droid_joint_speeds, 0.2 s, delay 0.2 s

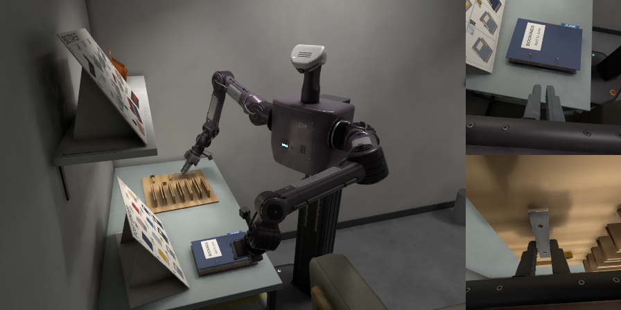R joints 7 115 -94 101 29 -1 -64, 224 -665 47, 53 -25 -81, 42 91 0, 19. L joints 100 33 -118 66 -58 55 -159, 560 138 170, -24 -60 -76, -93 37 0, 7. Torso joints 740. Base. Camera 1114 687 834, -63 -67 -40, -73 68 0

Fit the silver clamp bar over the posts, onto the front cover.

[0.17, 0.33, 0.35, 0.73, -0.52, -0.42, 0.11, 1.00, -0.01, 0.00, 0.01, 0.01, 0.01, -0.01, 0.01, 0.92, 0.004, 0.000, 0.000, 0.00]
